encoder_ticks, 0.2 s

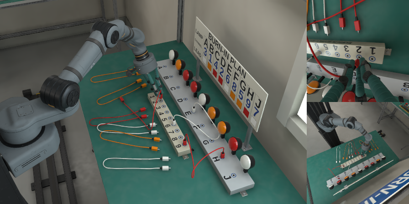R joints 16 -33 67 65 -47 62 3, 700 -18 875, 11 -39 -92, -26 88 -40, 17. Torso joints 816. Base. Camera -146 -888 1945, 50 54 -68, 72 -69 -2
2227,1675,2810,2782,1513,2752,2087,17,816,0,0,2048

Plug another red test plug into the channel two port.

2229,1672,2810,2785,1513,2748,2092,8,816,0,0,2048
